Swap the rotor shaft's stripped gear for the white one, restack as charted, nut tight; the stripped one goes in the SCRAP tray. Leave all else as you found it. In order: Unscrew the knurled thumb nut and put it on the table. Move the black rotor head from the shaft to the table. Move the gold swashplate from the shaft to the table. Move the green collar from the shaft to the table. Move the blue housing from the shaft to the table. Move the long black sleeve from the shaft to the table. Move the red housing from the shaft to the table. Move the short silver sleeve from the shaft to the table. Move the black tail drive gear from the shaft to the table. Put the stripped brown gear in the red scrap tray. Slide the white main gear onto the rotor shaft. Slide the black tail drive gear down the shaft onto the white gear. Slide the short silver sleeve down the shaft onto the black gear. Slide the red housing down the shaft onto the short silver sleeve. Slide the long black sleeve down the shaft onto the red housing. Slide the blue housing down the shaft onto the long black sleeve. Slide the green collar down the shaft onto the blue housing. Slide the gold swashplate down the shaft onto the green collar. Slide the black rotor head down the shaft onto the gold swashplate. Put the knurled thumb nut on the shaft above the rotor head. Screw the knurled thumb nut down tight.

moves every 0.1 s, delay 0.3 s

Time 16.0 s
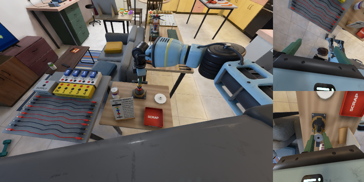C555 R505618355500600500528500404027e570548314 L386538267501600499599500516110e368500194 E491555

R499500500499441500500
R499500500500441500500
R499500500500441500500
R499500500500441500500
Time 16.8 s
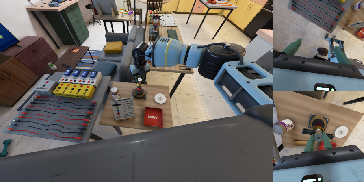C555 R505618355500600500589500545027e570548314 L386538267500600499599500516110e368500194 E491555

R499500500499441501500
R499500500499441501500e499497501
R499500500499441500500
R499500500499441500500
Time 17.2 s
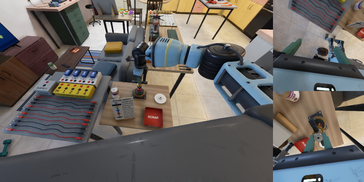C555 R505618355501600500532499595027e570548314 L386538267501600499599500516110e368500194 E491555

R499500500499440500500
R499500500499440500500
R499500499499441500500
R499500499499441500500
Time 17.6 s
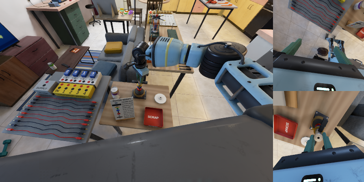C555 R505618355500600501438500579027e570547314 L386538267501600499599500516110e368500194 E491555

R499500499499441500500
R499500499499441500500
R499500499500441500500
R499500500500445500500
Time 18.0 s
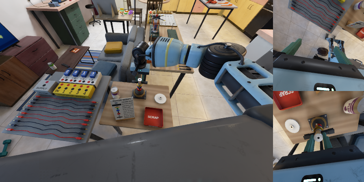C555 R505618355500600500400500502027e570548314 L386538267501600499599500516110e368500194 E491555

R499500500499466500500
R499500500499488500500
hold
R499500500500500501500
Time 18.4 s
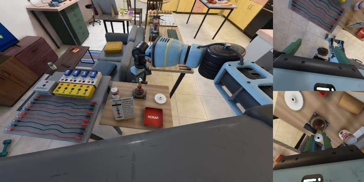C555 R505618355500600500434501425027e570548314 L386538267500600499599500516110e368500194 E491555

hold
hold
R499500500500500500515
hold
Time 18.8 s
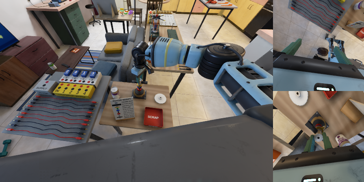C555 R505618355501600500442501418027e569548314 L386538267500600499599500516110e368500194 E491555

hold
R501500500
R501500500500504501500e501496500
R501500500500524500500
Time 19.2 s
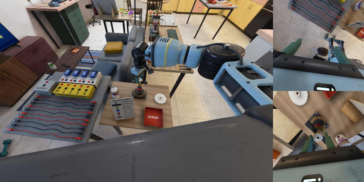C555 R505618355501600500442501418038e569548314 L386538267500600499599500516110e368500194 E491555

R500500500500545500500
R499501500500554500500
R500500501500556500500
R500500500500557500500
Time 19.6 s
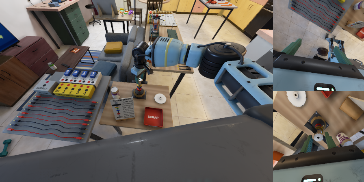C555 R505618355500600500431500428042e569547314 L386538267500600500599500516110e368500194 E491555

R500500500500557500500
R500500500500556499500
R501500500500557499500
R500500500500557500500e500497501
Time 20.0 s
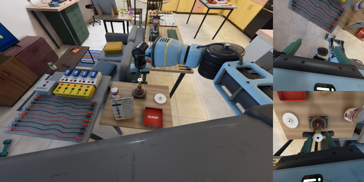C555 R505618355500600500400500503042e569548314 L386539267501600499599500516110e368500194 E491555

R500500500500557500500
R500500500500556500500
R500499500501557500500
R500500500501557499500
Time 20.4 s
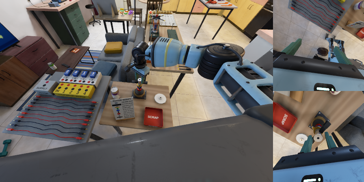C555 R505618355500600500428500570042e569548314 L386539267501600499599500516110e368500194 E491555

R500500500500556499500
R500500499500556500500
R500500500500557500500
R500500500500557500500
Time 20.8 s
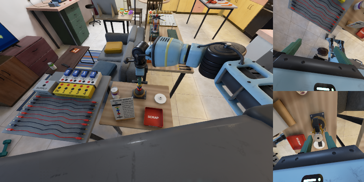C555 R505618355500600500515500599042e569547314 L386538267501600499599500516110e368500194 E491555

R500500500500556499500
R500500500500556499500e499497500
R500500500501557500500
R500500500501557500500
